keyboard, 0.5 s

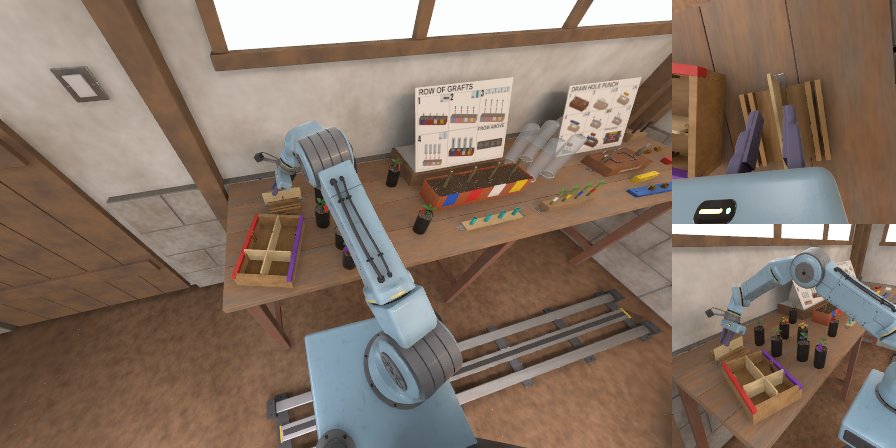R -230 556 638, -56 82 -14, -26 -1 97, 24. Camera 632, 0 77 64, 100 0 0

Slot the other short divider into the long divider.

> a4 f25 s7
